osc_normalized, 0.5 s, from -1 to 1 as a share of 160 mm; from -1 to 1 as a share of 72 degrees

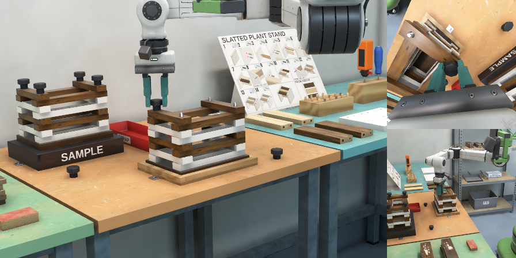R 809 121 977, 0 0 -100, 53 85 0, 30. Base. Camera -577 856 1280, 83 -50 -23, -52 -85 -3

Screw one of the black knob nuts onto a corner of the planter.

[0.000, 0.002, -0.001, 0.003, 0.002, -0.832, 0.99, 0.000, 0.000, 0.000]
